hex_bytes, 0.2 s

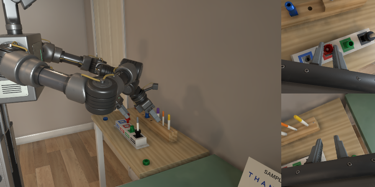R 62 410 994, 55 82 17, 29 0 -96, 29. L -85 480 1209, 58 81 -5, -8 0 -100, 22. Base. Camera 582, -1 28 96, 100 2 0

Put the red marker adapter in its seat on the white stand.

800800800800800800BBE7B685481F800800800D80800800800
